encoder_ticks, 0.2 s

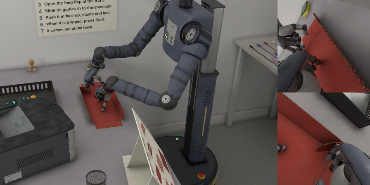R joints 24 20 -32 98 19 -92 34, 505 -150 29, -31 1 -95, 95 -2 -31, 29, tips 16 17 107, 16 77 108, 6 44 74, -10 40 66, -22 39 60. L joints 34 22 -54 90 56 -59 -53, 501 10 12, 28 0 -96, 3 100 1, 60, tips 10 3 125, 11 -101 125, 6 -45 63, -10 -44 56, -22 -42 51. Torso joints 709. Base. Camera 894 1786 1176, -28 -81 -51, -95 31 3
2326,2272,1682,3157,2269,1001,2434,29,16,17,107,16,77,108,6,44,74,-10,40,66,-22,39,60,2429,2304,1438,3074,2689,1381,1441,60,10,3,125,11,-101,125,6,-45,63,-10,-44,56,-22,-42,51,709,0,0,2048

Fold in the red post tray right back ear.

2341,2247,1669,3118,2257,1015,2436,29,16,17,107,16,77,108,6,44,74,-10,40,66,-21,39,60,2430,2294,1427,3047,2675,1375,1443,46,15,-4,127,14,-90,128,6,-44,63,-10,-44,56,-22,-42,51,708,0,0,2048
